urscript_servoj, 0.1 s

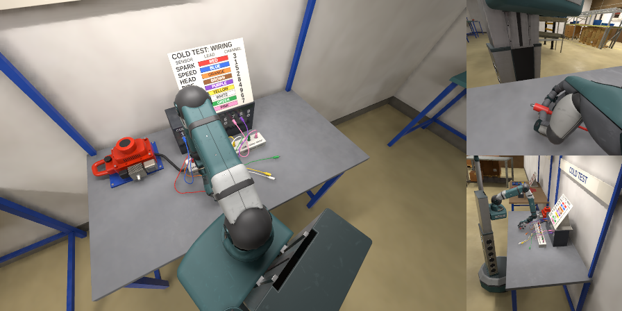R joints 18 60 108 61 -128, 290 -113 27, -49 -34 -80, -54 84 -3, 2, tips 17 34 106, 19 58 108, 7 44 64. Torso joints 747. Base. Head -46 54. Camera -9 120 849, 42 -42 -81, -71 -70 0
servoj([0.3170, 1.0492, 1.8802, 1.0669, -2.2306])
rq_move(251)
set_thumb([0.017, 0.034, 0.106])
set_index([0.019, 0.058, 0.108])
set_middle([0.007, 0.044, 0.064])
set_torso([0.747])
set_base([0.000, 0.000, 0.0000])
set_head([-0.7949, 0.9358])

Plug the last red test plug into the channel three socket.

servoj([0.3178, 1.0474, 1.8816, 1.0685, -2.2308])
rq_move(255)
set_thumb([0.018, 0.040, 0.103])
set_index([0.020, 0.051, 0.104])
set_middle([0.007, 0.045, 0.063])
set_base([0.000, 0.000, 0.0001])
set_head([-0.7937, 0.9355])
